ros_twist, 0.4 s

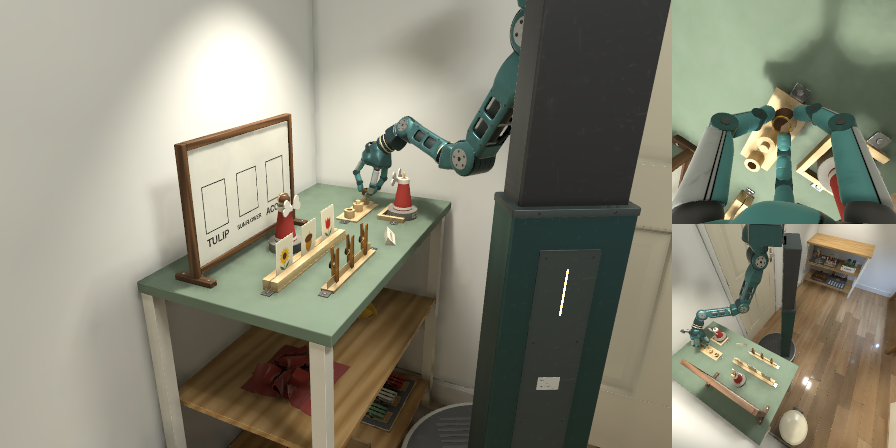R 524 317 55, 14 24 -96, -46 -84 -28, 28, tips 0 -21 153, 19 11 153, -21 12 153. Base. Camera -1028 458 548, 93 -2 -36, -3 -100 -1

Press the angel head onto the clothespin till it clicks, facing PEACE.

twist: {linear: {x: 0.000, y: 0.000, z: 0.008}, angular: {x: 0.00, y: 0.00, z: 0.00}}
gripper: {position: 0.010}
thumb: {thumb_x: 0.000, thumb_y: 0.023, thumb_z: -0.014}
index: {index_x: -0.032, index_y: -0.018, index_z: -0.021}
middle: {middle_x: 0.031, middle_y: -0.018, middle_z: -0.019}
cmd_vel: {linear: {x: 0.000, y: 0.000}, angular: {z: 0.000}}
